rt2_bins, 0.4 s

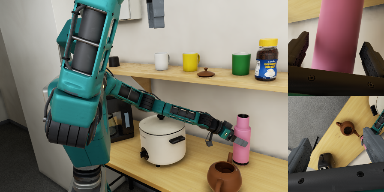R 284 8 1388, 0 0 -100, 0 100 0, 94. L 701 239 816, 84 -3 -55, 4 100 0, 94. Camera 167 -676 1394, 9 95 -31, 99 -12 -8

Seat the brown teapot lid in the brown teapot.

0 128 128 128 128 128 128 0 94 129 152 128 128 128 0
